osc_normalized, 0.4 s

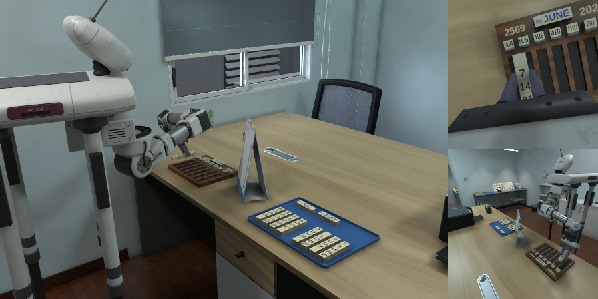R 577 580 834, 44 11 -89, 25 -97 0, 25. Base. Camera 64 -1351 1558, 33 88 -34, 93 -36 -3

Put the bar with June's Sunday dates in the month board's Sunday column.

[0.010, 0.143, -0.109, 0.000, -0.006, -0.001, 0.65, 0.000, 0.000, 0.000]
